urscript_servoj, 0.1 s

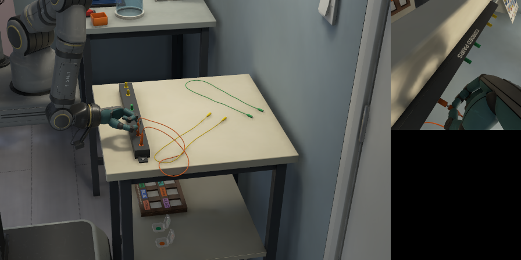R joints 54 44 -18 139 -76 -92 -77, 325 -215 54, 84 -47 -28, 50 87 5, 0, tips 14 31 90, 16 44 92, 5 38 53. Torso joints 531. Base. Camera 140 -1699 965, 19 83 -52, 98 -21 3
servoj([0.9419, 0.7752, -0.3216, 2.4245, -1.3343, -1.6029, -1.3376])
rq_move(255)
set_thumb([0.014, 0.031, 0.090])
set_index([0.016, 0.044, 0.092])
set_middle([0.005, 0.038, 0.053])
set_torso([0.531])
set_base([0.000, 0.000, 0.0000])

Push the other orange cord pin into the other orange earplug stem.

servoj([0.9431, 0.7817, -0.3204, 2.4218, -1.3334, -1.6026, -1.3399])
set_thumb([0.018, 0.053, 0.075])
set_index([0.021, 0.023, 0.072])
